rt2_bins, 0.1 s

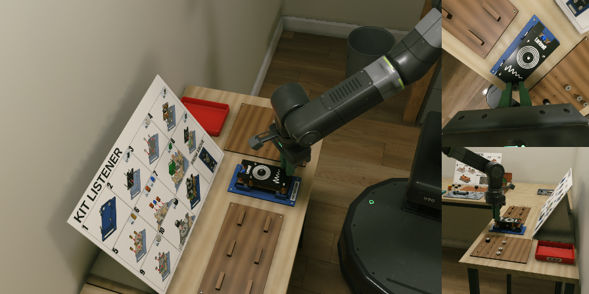R 325 -428 65, 0 0 -100, -62 -79 0, 14. Camera 978 -239 995, -55 -31 -78, -41 91 -8

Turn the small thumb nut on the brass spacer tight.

0 128 128 128 128 128 128 188
